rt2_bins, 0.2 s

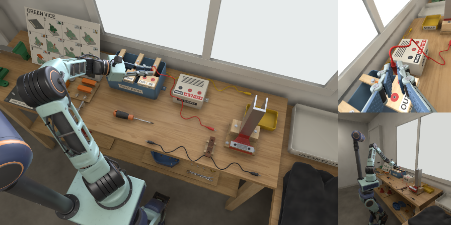R 544 42 199, 51 -73 -45, -83 -55 -5, 12. Base. Camera -104 -283 1091, 46 16 -87, 31 -95 -1

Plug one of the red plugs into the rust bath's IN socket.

0 128 128 117 128 128 128 255 128 128 128
